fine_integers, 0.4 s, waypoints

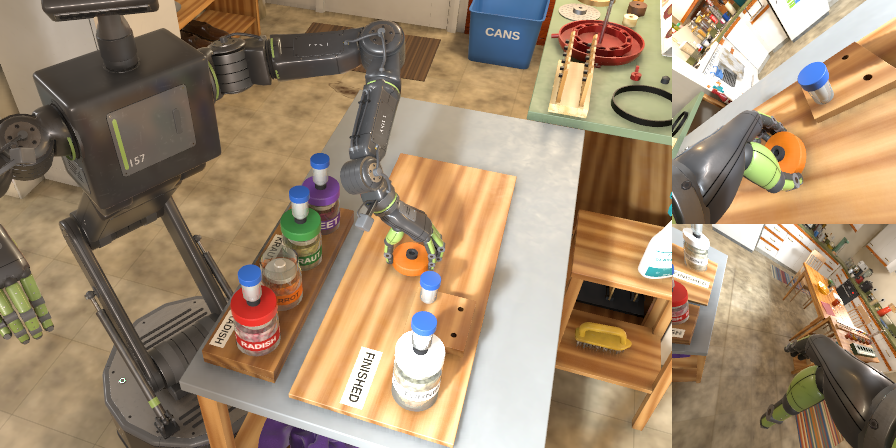R 360 -351 281, 0 0 -100, 100 0 0, 96, tips 15 -12 123, 21 106 124, 4 106 125, -13 107 122, -28 104 102. L 503 307 32, 0 0 -100, -77 -64 0, 70, tips 17 -9 125, 21 -92 127, 4 -95 125, -13 -93 121, -27 -91 108. Base. Camera 1112 -414 991, -56 48 -68, 65 76 0
35969,-35139,28052,-22195,-22198,11,9600,1495,-1203,12306,2111,10564,12424,395,10632,12533,-1254,10668,12163,-2815,10435,10223,50341,30740,3194,-28412,13378,-14,6968,1677,-872,12486,2102,-9160,12674,369,-9520,12521,-1278,-9293,12116,-2748,-9149,10807,0,0,0

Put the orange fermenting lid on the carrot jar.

35937,-35105,28078,-22196,-22200,3,9600,1492,-1200,12307,2113,10562,12425,393,10631,12533,-1256,10666,12164,-2816,10434,10224,49556,28615,10944,-28609,12953,-45,5468,1525,-3870,11949,2026,-7757,12671,432,-8023,12420,-1199,-8459,12126,-2756,-8999,10904,-2,-18,-2
